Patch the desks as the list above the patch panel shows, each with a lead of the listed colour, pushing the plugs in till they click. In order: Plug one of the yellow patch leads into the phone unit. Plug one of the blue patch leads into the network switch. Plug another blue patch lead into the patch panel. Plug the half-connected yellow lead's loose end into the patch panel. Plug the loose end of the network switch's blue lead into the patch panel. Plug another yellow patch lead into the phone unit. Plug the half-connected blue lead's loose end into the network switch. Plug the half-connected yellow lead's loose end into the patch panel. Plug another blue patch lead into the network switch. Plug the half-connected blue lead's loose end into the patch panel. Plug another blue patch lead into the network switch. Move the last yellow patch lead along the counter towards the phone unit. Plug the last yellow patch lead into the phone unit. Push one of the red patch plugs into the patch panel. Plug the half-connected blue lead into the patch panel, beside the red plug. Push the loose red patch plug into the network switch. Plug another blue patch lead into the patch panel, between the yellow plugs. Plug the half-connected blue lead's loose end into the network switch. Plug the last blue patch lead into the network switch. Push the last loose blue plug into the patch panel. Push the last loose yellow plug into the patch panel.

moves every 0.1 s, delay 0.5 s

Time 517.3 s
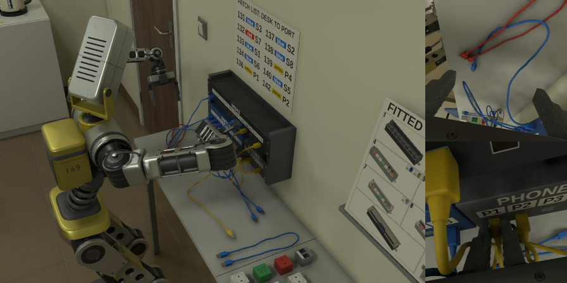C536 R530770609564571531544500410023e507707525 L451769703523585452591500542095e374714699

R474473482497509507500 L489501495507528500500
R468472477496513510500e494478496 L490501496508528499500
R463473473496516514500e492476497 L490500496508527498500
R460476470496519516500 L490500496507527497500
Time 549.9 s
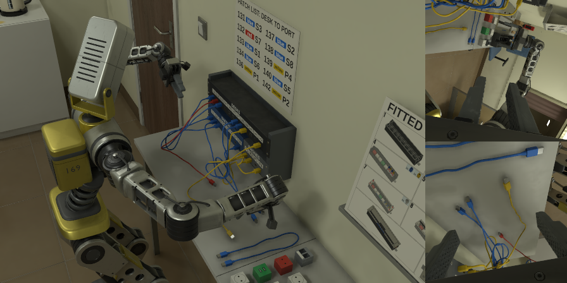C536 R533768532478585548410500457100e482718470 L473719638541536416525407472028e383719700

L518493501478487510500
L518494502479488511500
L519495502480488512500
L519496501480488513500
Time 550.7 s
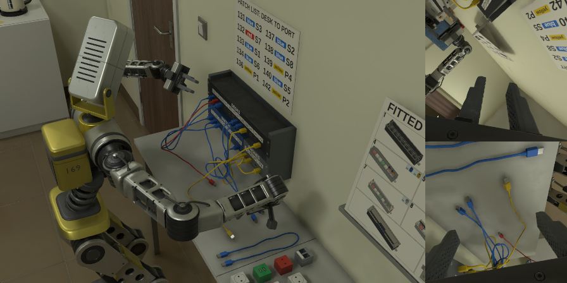C536 R533768532478585548410500457100e482718470 L486711637568494427543423547028e381725700

L514500497483489514500
L512501496484489515500
L511503494485489516500
L509504493487489516500e521487496
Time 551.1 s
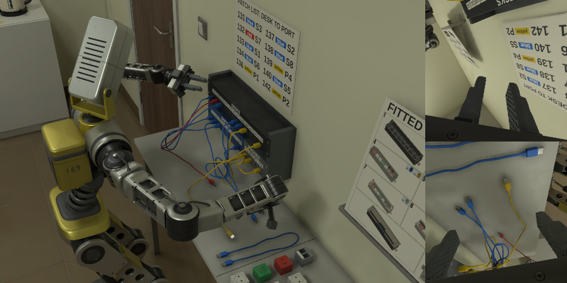C536 R533768532478585548410500457100e482718470 L494710637582489444545451575028e385724700

L507507492489489517500e522487495
L504510491491489518500e522480493
L501513490494488519500
L499515490497488520500
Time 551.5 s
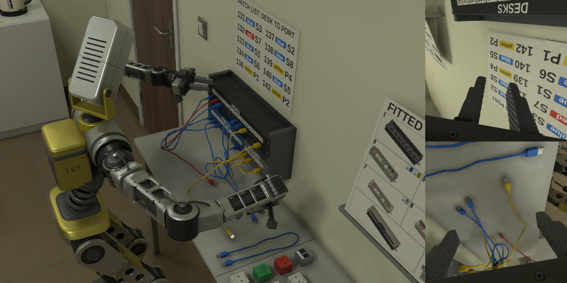C536 R533768532478585548410500457100e482718470 L500710636592495460538482591028e391719700

L497519491500489521500
L494522493503490521500
L492526494506491522500
L491525496507492521500
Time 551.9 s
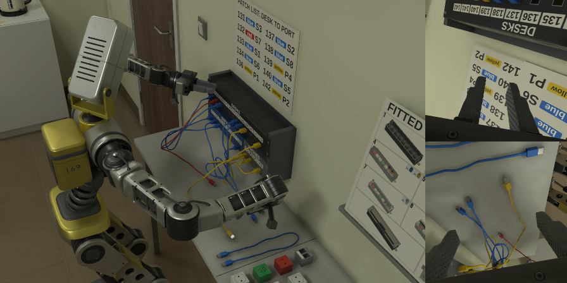C536 R533769532478585548410500457100e482718470 L503713633596513475524507597028e400712698

L494515498504496513500
L498505499501499505500
hold
hold
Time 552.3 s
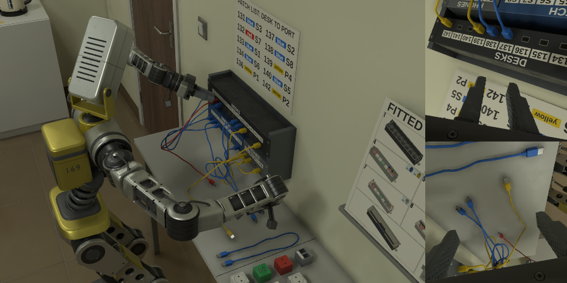C536 R533769532478585548410500457100e482718470 L501722629589545493502511599028e413699691

L495513499504498510500e508491492
L489526499508496520500e517485484
L486531498510496525500
L485532499509497526500
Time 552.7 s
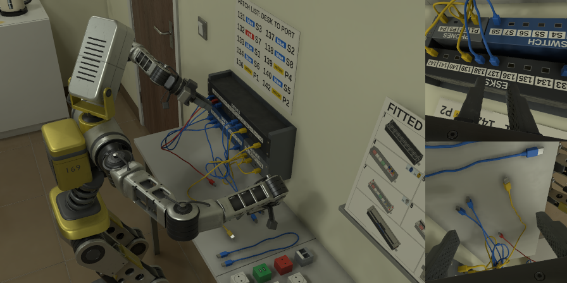C536 R533768532478585548410500457100e482718470 L499728628580559500495506600028e416697688

L484533499508498526500
L484534498508500525500
L486536497506500523500
L488538496504499520500
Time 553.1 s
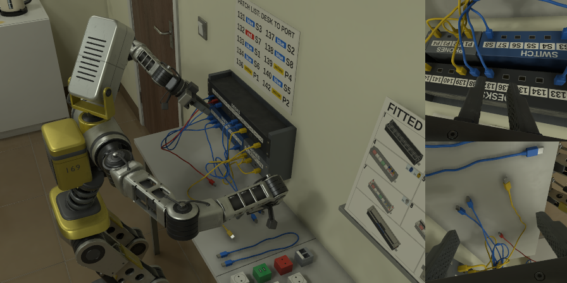C536 R533768532478585548410500457100e482718470 L496735627567573508491497600028e422692683

L493542495503498515500e521516485
L497546494503497510500e520518485
L501550494502496504500e518522487
L504551494501495500500e517525487
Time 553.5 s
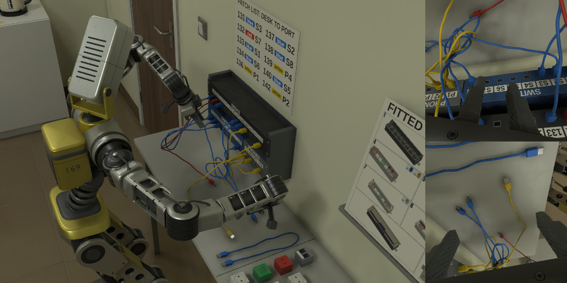C536 R533769532478585548410500457100e482718470 L490748627539590518493483598028e430693677

L506549494501496498500
L507545494502499497500
L508537496502506496500
L509529498502512494500
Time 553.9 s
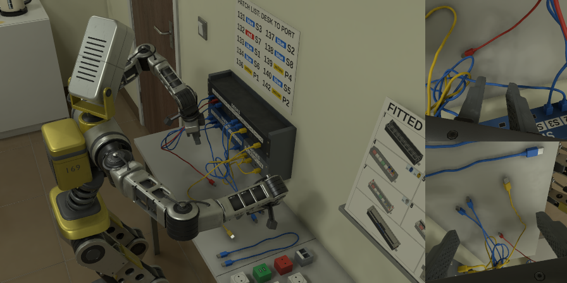C536 R533769532478585548410500457100e482718470 L487766625516596524495477597028e439699671

L509520499502518491500
L510514499502522490500e497502505
L510511499502524490500e495500508
L510509499501525489500e492502512
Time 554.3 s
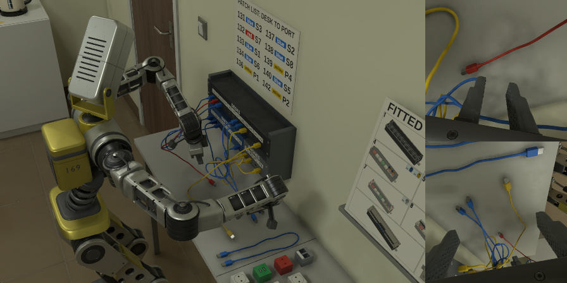C536 R533768532478585548410500457100e482718470 L489787622516595527490474596028e446710666

L509508499500523490500e490505515
L508507499500521491500e491504513
L506506498499517493500
L504504499499512495500
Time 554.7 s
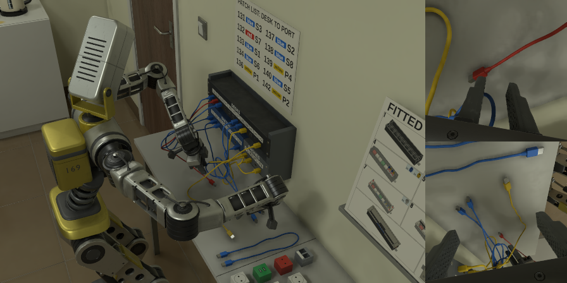C536 R533768532478585548410500457100e482718470 L494797621536590523514470594028e445715667

L502502500500506497500
L500501500500502499500
hold
L500500500
